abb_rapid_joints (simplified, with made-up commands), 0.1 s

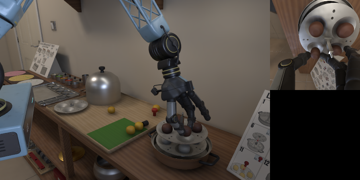R joints -27 35 -29 121 -10 21 -12, 651 -64 966, 14 -33 -93, 91 41 0, 27, tips 0 -25 176, 30 100 174, 0 25 178, -30 101 174. Torso joints 566. Camera 260 -597 1328, 34 88 -34, 93 -37 -1
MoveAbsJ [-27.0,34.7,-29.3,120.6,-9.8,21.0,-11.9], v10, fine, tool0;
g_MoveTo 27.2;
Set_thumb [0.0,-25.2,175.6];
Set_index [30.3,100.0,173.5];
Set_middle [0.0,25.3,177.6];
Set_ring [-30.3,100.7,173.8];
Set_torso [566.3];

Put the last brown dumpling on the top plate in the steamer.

MoveAbsJ [-26.7,36.0,-29.0,120.8,-9.6,19.5,-11.6], v100, fine, tool0;
g_MoveTo 12.4;
Set_thumb [0.0,-21.3,174.6];
Set_index [30.3,99.9,173.6];
Set_middle [0.0,19.5,176.2];
Set_ring [-30.3,101.0,173.7];
